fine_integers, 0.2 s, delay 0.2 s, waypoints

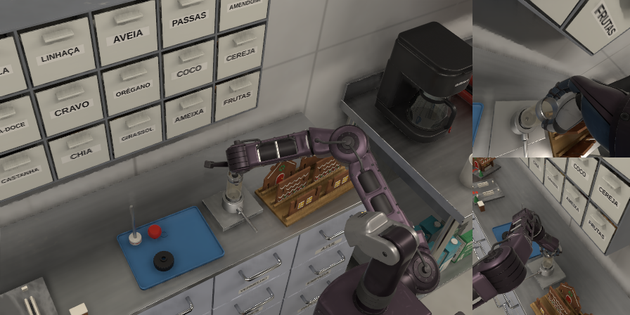R 597 -67 152, 1 0 -100, 76 -65 0, 35, tips 5 15 104, 21 62 105, 6 63 105, -8 36 47, -18 35 43. Base. Camera -207 556 1322, 54 -42 -73, -56 -83 6
59695,-6713,15248,-28546,-13103,-121,3478,534,1489,10361,2080,6155,10519,636,6298,10512,-815,3593,4719,-1836,3461,4264,0,0,0

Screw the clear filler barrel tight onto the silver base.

59692,-6728,15289,-28452,-13280,-57,2216,682,1364,10384,2089,6288,10526,556,6384,10512,-824,3579,4704,-1789,3390,4344,36,-63,1
